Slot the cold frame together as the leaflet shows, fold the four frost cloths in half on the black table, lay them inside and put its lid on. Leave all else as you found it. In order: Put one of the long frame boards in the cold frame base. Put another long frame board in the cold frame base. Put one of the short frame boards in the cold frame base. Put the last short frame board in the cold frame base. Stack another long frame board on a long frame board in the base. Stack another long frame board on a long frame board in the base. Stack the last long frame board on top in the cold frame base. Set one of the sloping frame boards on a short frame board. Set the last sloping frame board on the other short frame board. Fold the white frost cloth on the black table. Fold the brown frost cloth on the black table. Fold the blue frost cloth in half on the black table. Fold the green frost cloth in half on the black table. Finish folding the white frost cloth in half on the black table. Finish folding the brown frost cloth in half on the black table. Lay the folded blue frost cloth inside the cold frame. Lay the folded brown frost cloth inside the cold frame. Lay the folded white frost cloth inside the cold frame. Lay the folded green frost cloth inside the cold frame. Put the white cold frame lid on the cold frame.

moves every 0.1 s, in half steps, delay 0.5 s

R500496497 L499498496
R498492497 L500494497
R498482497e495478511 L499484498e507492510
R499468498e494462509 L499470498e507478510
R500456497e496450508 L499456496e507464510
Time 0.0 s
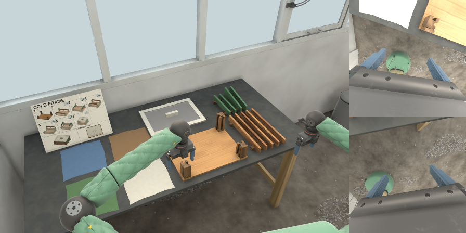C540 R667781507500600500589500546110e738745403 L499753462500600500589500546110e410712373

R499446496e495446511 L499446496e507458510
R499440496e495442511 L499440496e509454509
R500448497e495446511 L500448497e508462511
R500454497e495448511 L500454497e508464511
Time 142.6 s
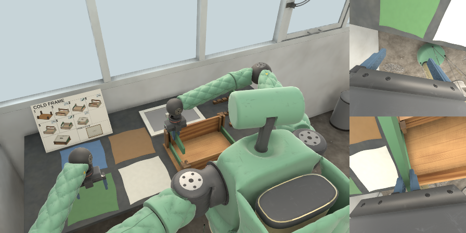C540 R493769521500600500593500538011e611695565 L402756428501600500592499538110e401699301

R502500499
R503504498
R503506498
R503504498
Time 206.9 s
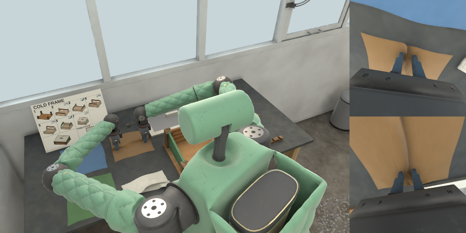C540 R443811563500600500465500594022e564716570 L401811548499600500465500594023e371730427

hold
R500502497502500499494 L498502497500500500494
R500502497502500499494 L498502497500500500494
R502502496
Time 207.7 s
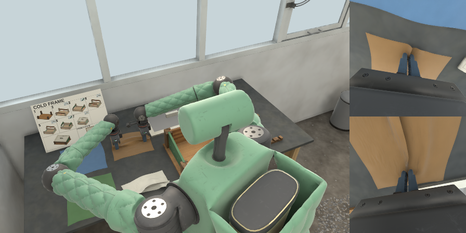C540 R443811563500600500465500594005e563716570 L401811548500600500466500594005e371730427

hold
hold
hold
hold
hold
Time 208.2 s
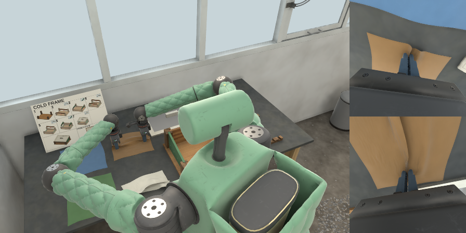C540 R443811563500600500465500594005e564716570 L401811548500600500466500594003e371730427

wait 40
R498490497 L495492496
R493478497 L490480497
R489466498500500500495 L486468498
R487458499e480486500 L486460498
R487452502e483482500 L487452502
R490448507e483484500 L490448507
R491446511e483486500 L494444512
R493444515e483484500 L495444514
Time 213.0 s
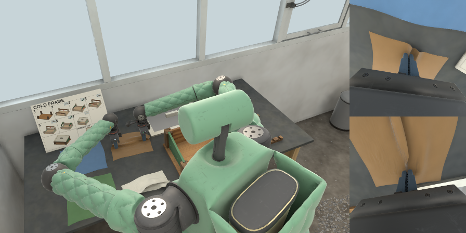C540 R442808564500600500465500594002e563715571 L399808548500600500466500594002e370729426

R495444516 L495444516
R492442520 L491444519
R490450524 L489448525
R485456531 L485456531
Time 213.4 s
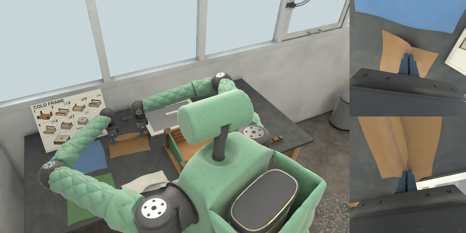C540 R439798565500600500465500594002e562710571 L397798550500600500466500594002e369724427

R484462539 L484464539
R483472545e470494497 L484470543
R482474547 L482474547
R483476545 L483476545
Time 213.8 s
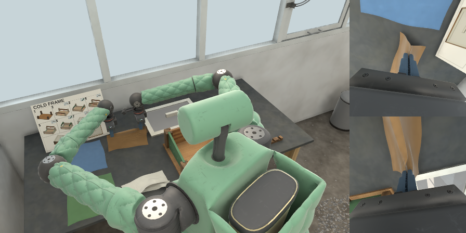C540 R438787570500600500465500594002e562705571 L395787554500600500466500594002e370718430

R485480538 L484482536
R489484525 L489484525
R494488512 L494488512
hold
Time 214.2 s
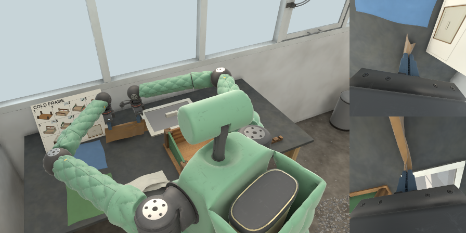C540 R434781579500600500465500594002e559702571 L392781564500600499466501594002e375714438

hold
hold
hold
hold
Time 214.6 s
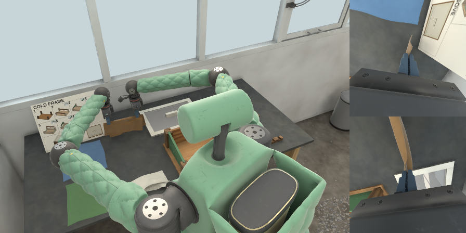C540 R432779586500600500465500594002e557702571 L390778570500600499466500594002e379713443

hold
hold
hold
hold
